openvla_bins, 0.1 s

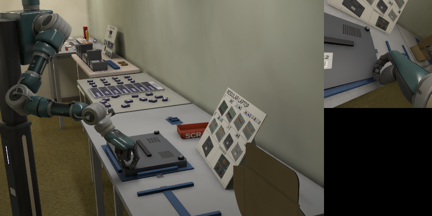R -126 205 1667, 6 96 28, 95 3 -32, 15, tips 16 32 124, 23 61 125, 6 63 125, -10 43 55, -22 42 51. Base. Camera 704, -4 -96 -28

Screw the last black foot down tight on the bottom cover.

128 128 128 128 140 132 0 128 129 128 128 128 128 128 127 127 128 128 128 128 128 128 128 128 128
